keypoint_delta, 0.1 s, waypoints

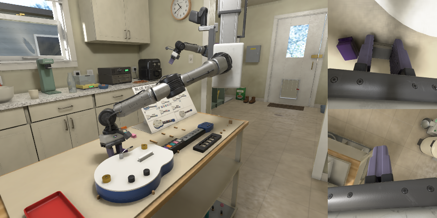R 64 38 1760, -51 85 12, 17 -4 99, 0. L -228 407 718, 12 98 -12, -68 0 -73, 30. Base. Camera 436, -1 27 96, 100 3 0

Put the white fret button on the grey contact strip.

R500501500 L500500500520500522479500479 B500500500
